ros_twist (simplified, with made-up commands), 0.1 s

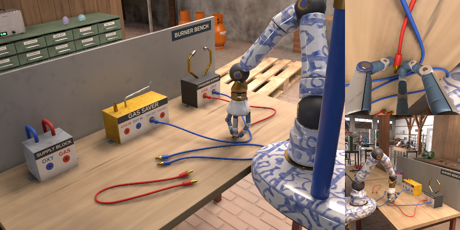R 371 -6 26, -4 6 -100, -99 11 5, 16, tips 0 -30 147, 8 6 147, -7 4 147. Base. Camera -431 975 743, 70 -57 -44, -65 -75 -6

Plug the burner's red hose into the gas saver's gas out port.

twist: {linear: {x: -0.007, y: -0.014, z: 0.127}, angular: {x: 0.01, y: -0.02, z: 0.13}}
gripper: {position: 0.015}
thumb: {thumb_x: 0.000, thumb_y: 0.000, thumb_z: 0.000}
index: {index_x: 0.000, index_y: 0.000, index_z: 0.000}
middle: {middle_x: 0.000, middle_y: 0.000, middle_z: 0.000}
cmd_vel: {linear: {x: 0.000, y: 0.000}, angular: {z: 0.00}}
